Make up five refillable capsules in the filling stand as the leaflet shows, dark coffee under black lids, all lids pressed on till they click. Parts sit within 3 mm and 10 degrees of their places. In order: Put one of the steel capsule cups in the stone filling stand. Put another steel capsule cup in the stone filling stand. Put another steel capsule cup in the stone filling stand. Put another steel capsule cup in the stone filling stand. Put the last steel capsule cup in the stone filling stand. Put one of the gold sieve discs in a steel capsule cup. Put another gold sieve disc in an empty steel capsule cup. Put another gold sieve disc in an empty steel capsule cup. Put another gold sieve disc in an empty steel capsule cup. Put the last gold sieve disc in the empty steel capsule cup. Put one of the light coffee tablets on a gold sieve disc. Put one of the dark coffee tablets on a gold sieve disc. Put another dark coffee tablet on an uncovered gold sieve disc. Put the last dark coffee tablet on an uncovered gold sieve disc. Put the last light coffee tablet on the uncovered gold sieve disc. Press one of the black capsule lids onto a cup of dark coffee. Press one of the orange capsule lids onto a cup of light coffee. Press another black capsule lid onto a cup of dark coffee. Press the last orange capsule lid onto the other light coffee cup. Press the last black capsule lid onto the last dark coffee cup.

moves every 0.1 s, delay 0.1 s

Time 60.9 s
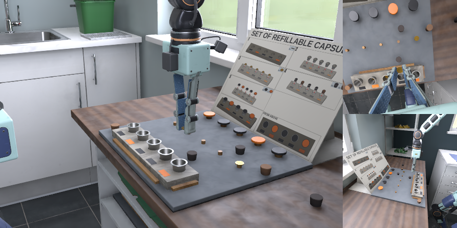C520 R506580452501600500557500418018e447448434

R481505492
R491503496
hold
hold
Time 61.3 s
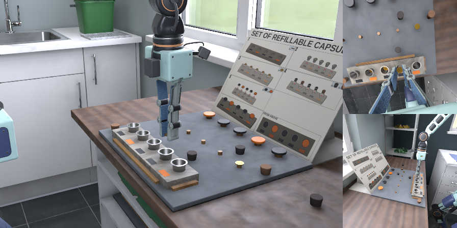C520 R498582449500600500557500418018e442445432

hold
R498508499
R495515497
R495516497
R497512498
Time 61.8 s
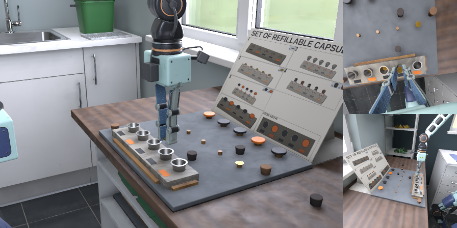C520 R497585449500600500557500418018e444446432

R499508499
R500505500
R500503500
R500501500500500500514
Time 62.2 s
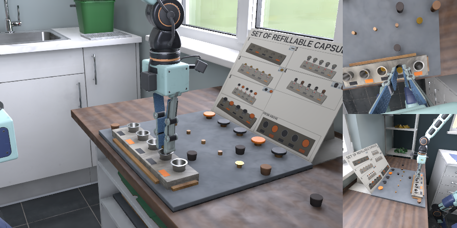C520 R496589448500600500557500418018e446448433

hold
hold
hold
hold
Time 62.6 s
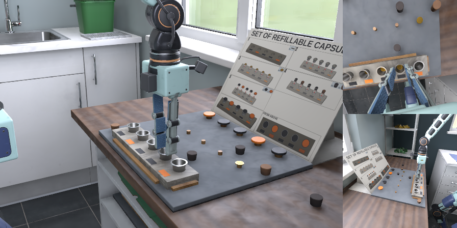C520 R496589448500600500557500418032e447448433

hold
hold
R501493500
R505486500500500500504
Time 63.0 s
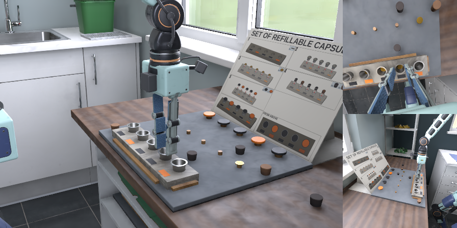C520 R496589448500600500557500418032e447448433

R521483499
R538485497
R549490496
R552496497
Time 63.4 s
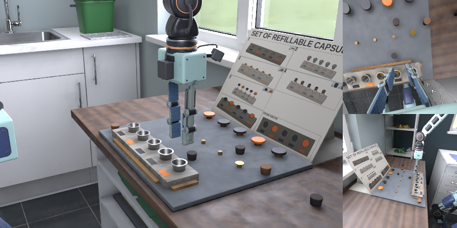C520 R508582447500600500557500418036e447448432

R554501497
R553506497
R545516497
R535525498
